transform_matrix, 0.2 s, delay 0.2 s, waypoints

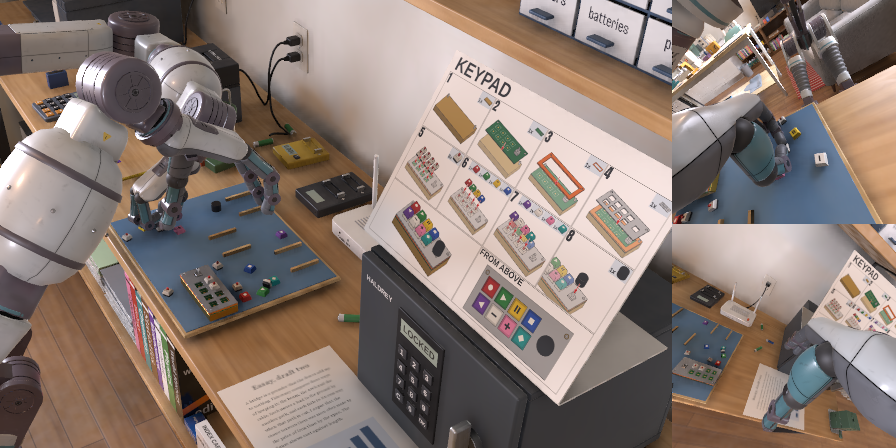R 498 -546 340, 0 0 -100, 100 0 0, 119, tips 21 -14 152, 30 130 154, 6 130 155. L 489 -123 34, 0 0 -100, 97 25 0, 0, tips 24 -49 133, 28 -68 135, 8 -54 86. Camera 243 -1536 1018, 34 75 -57, 92 -40 1
right matrix: 0.000 1.000 0.000 0.498 1.000 0.000 0.000 -0.546 0.000 0.000 -1.000 0.340; gripper: 0.119; thumb: 0.021 -0.014 0.152; index: 0.030 0.130 0.154; middle: 0.006 0.130 0.155
left matrix: -0.252 0.968 -0.004 0.489 0.968 0.252 0.003 -0.123 0.004 -0.004 -1.000 0.034; gripper: 0.000; thumb: 0.024 -0.049 0.133; index: 0.028 -0.068 0.135; middle: 0.008 -0.054 0.086

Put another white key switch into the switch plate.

left matrix: -0.251 0.968 -0.004 0.494 0.968 0.251 0.003 -0.159 0.004 -0.004 -1.000 0.048; thumb: 0.025 -0.053 0.131; index: 0.029 -0.064 0.133; middle: 0.008 -0.054 0.081
